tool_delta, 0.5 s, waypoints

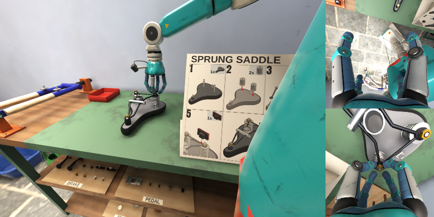R -33 167 474, -1 100 0, 22 0 98, 22, tips 0 -18 123, 18 0 123, 0 18 123, -18 0 123. L -252 -249 142, 0 100 0, 66 0 75, 126, tips 0 73 123, 73 0 123, 0 -73 123, -73 0 123. Base. Head -49 29. Camera 276, 0 48 88, 100 0 0

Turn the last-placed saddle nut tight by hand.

R500500504500500378490t500505498i495500498m500496499r505500499 L500500500 B500500500
